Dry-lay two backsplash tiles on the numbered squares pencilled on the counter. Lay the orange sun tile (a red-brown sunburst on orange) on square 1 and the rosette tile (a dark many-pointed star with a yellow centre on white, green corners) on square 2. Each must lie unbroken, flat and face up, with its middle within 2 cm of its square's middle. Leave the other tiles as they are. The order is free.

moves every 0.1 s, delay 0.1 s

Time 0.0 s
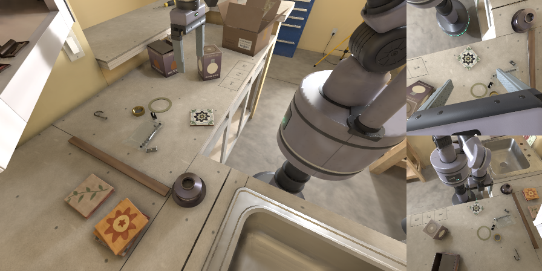C550 R488574390500600500453500412110e564482379

hold
R499502496
R496505490500501500500
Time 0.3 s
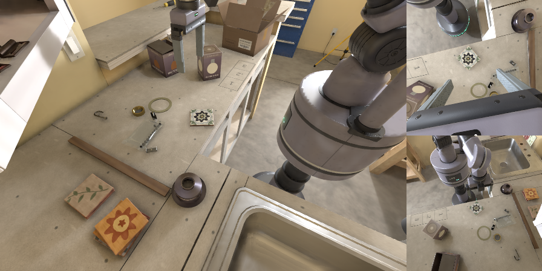C550 R488574390500600500453500412110e564482379

R493509481499503499500
R490514472499507498500
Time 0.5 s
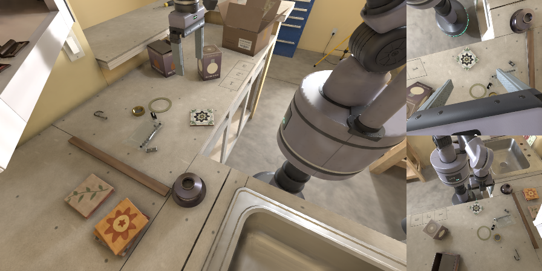C550 R487576386501600499451500413110e562483377

R488516468498511496500
R488516467496515495500
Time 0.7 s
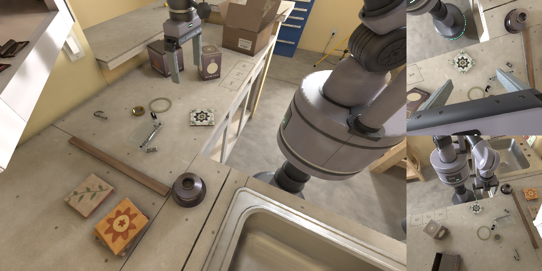C550 R484579378504600498444501417110e557487375

R489515469495517496500
R490514470495517496500
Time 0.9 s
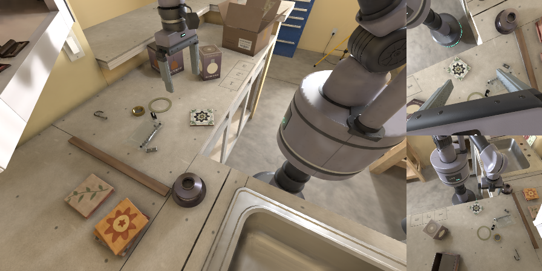C550 R482583371507600494433501426110e553491373

R490514470494517496500
R490514469494517496500
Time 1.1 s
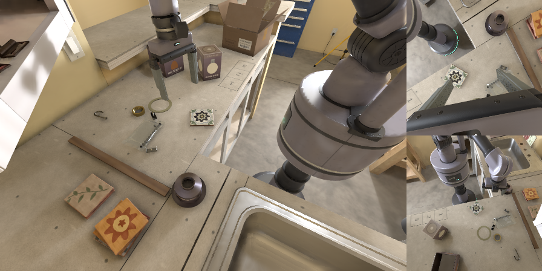C550 R480585366509599491426501432110e551493372

R490514470494518497500
R489514469493518497500
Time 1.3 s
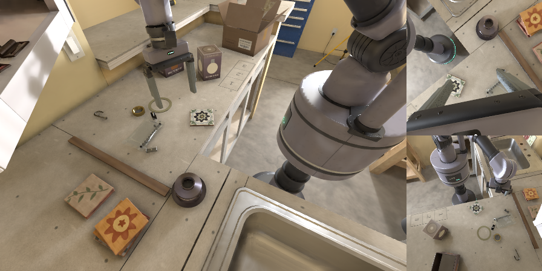C550 R477589358511598484416501446110e546499370

R488513469493517497500
R488513470493517498500
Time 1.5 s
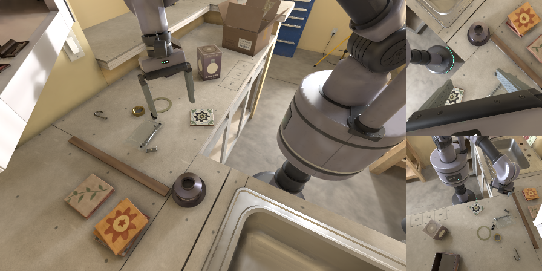C550 R475591353512597480411501455110e544501369

R488513470493518499500
R488513470493518499500
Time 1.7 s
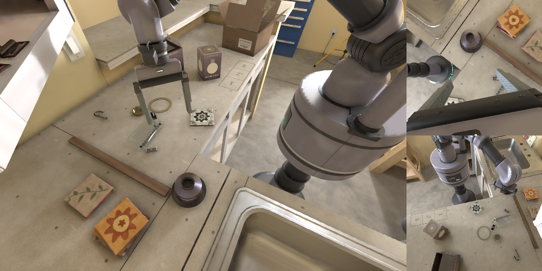C550 R472595344510596472405501470110e541506367

R487514470492517500500
R487513470492517500500
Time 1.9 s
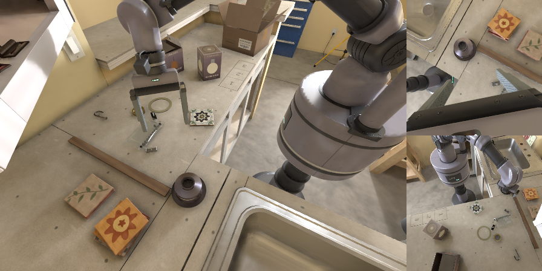C550 R470598339508594468402501480110e541508366

R488513470492518500500
R487513470492518501500
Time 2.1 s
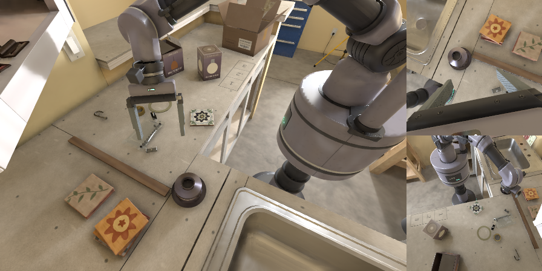C550 R467601331503592461400501496110e539511364

R486513470492518502500
R486513470493518502500
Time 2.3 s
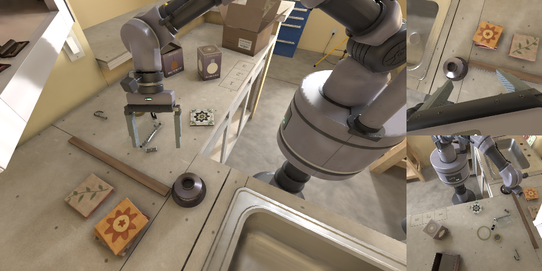C550 R464604326498590457400501506110e539511363

R486512471493518502500
R486512471493518503500
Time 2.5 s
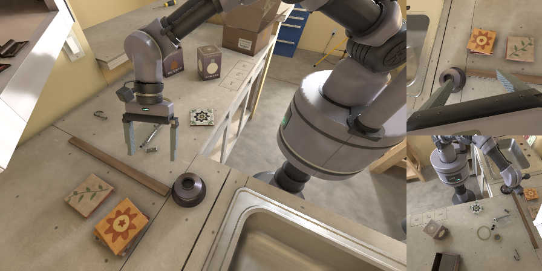C550 R461607317490588453403501523110e539513360

R486512472493518504500
R486513472493518504500
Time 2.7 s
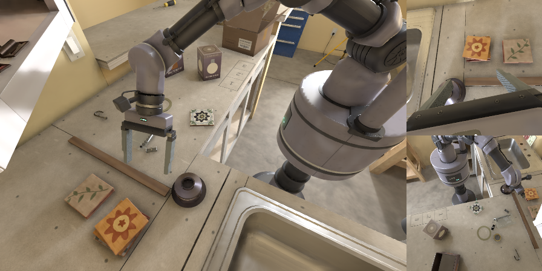C550 R458610312484586451406501533110e539513359

R485513471493518504500
R484513470493518505500
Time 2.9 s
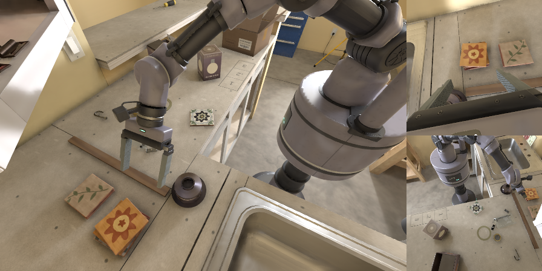C550 R455613306475583449411501545110e539514356

R485514469495516505500
R485515469496513504500
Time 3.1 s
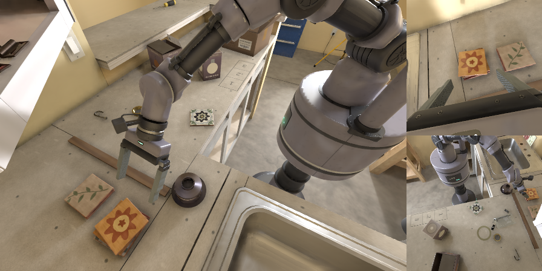C550 R451617297465579450419501558110e539518349

R487513473497508503500
R490509480499504502500
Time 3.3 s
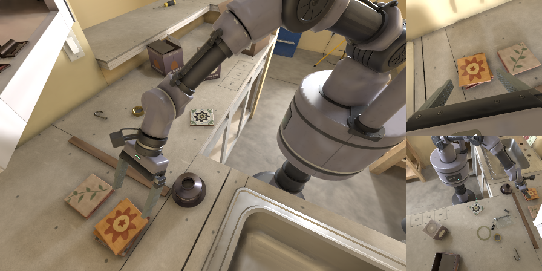C550 R449619292461578451422501563110e538520347

R494504488
hold
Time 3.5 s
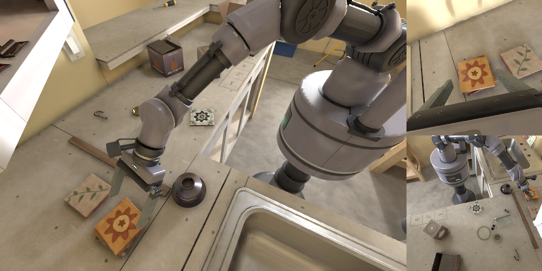C550 R447621289459577451424501564110e538524344

hold
hold
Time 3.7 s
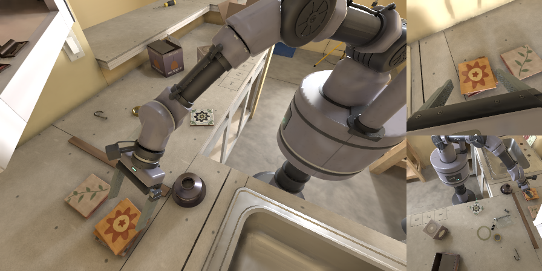C550 R447621288459577451424500565110e538525344

hold
R497504497
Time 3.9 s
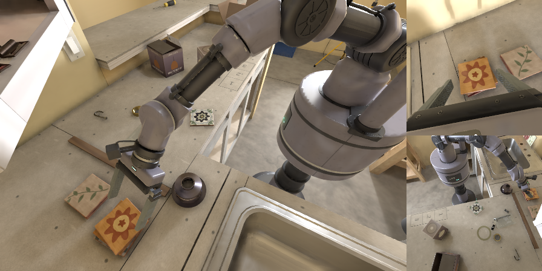C550 R447621288459577451424500565110e538525344

R495508494
R492512491
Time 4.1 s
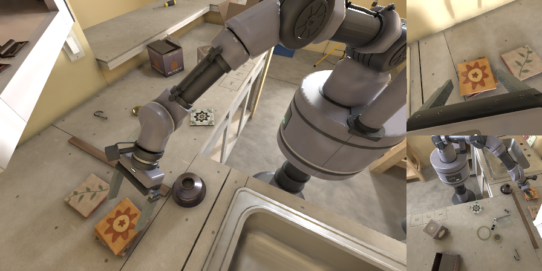C550 R446622287459577451424500565110e538526343

R490514489
R491514490
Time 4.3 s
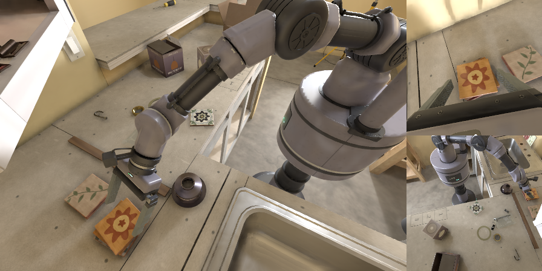C550 R444626285459577451424500565110e536533342

R493511492
R495508494
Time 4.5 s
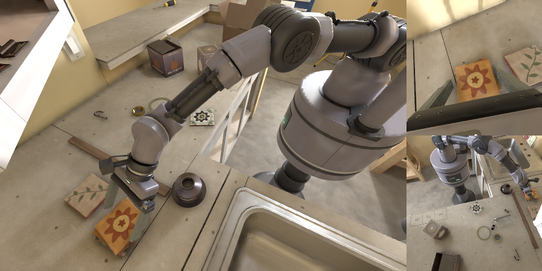C550 R442629283459577451424500565110e536538341

R496506496
R497504498
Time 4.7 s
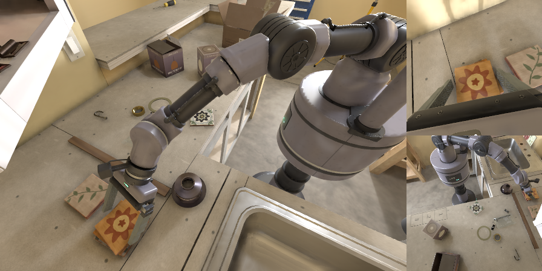C550 R441630282459577451424500565110e535541340

hold
R500500500
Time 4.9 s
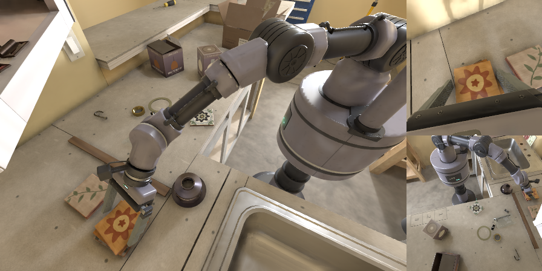C550 R441630282459577451424500565110e535542340

R500500500500500500460
R500500500500500500460
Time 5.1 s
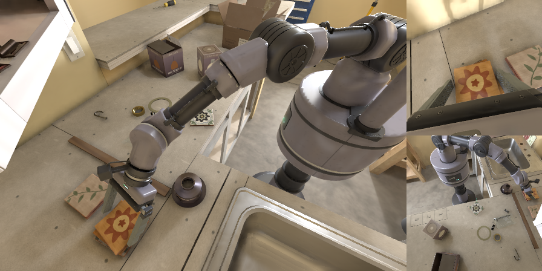C550 R441630282459577451424500565110e535542340

R500500500500500500460
R500500500
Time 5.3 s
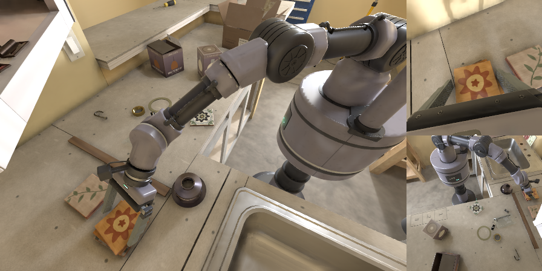C550 R441630282459577451424500565106e535542340

R500500500500500500490
R500500500500500500490
R500499500500500500490
R500495500
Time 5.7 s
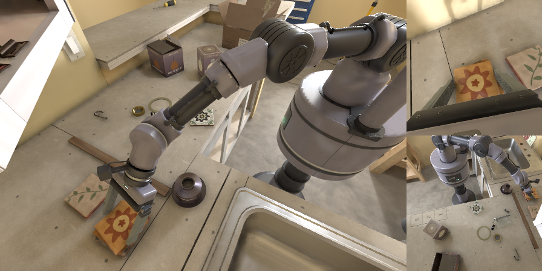C550 R441630282459577451424500565101e535542340

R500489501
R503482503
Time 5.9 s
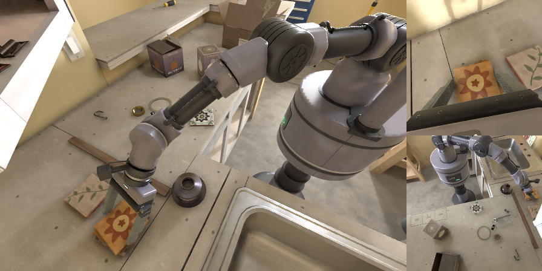C550 R441630282459577451424500565101e535541340

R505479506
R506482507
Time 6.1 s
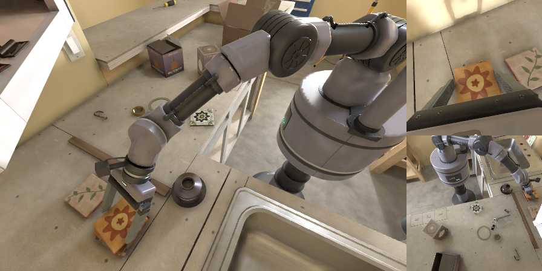C550 R442625283458577451424500565102e536534341

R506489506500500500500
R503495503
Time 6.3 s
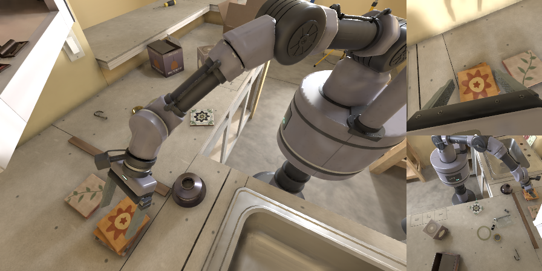C550 R443622284458577451424500565102e537531342

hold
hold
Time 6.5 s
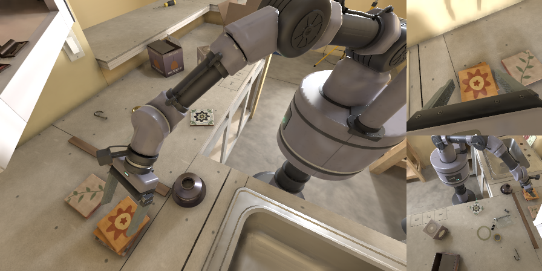C550 R443620285458576451424500565102e537529342

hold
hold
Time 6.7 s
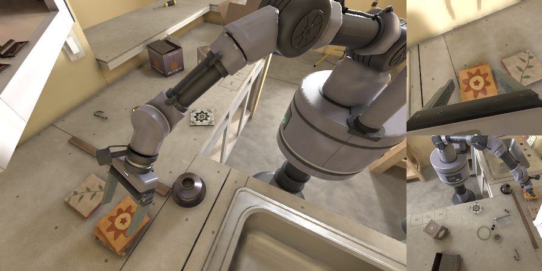C550 R443620285458577451424500565102e537529342

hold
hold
